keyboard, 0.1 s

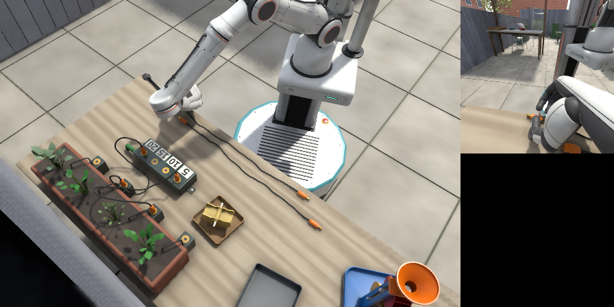R -198 1060 957, -35 85 40, 75 0 66, 4, tips 25 48 155, 25 86 156, 9 62 105, -14 57 94, -30 56 85. Base. Camera 1086, 1 83 55, 100 -1 0

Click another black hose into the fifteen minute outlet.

> z12
